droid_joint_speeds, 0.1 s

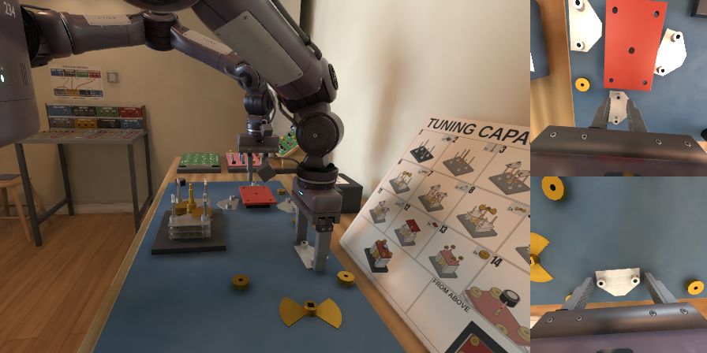R joints 99 15 -124 64 -65 21 -34, 601 -143 878, 0 0 -100, 8 100 0, 85. L joints 105 24 -128 71 -64 24 41, 595 204 909, 0 -1 -100, -99 12 0, 27. Torso joints 731. Base. Camera 380 -562 1148, 29 91 -29, 96 -29 4

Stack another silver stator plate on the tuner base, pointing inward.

[0.00, 0.00, 0.00, 0.00, 0.00, 0.00, 0.00, 0.41, 0.00, 0.00, 0.00, 0.00, 0.00, 0.00, 0.00, 0.76, 0.000, 0.000, 0.000, 0.00]
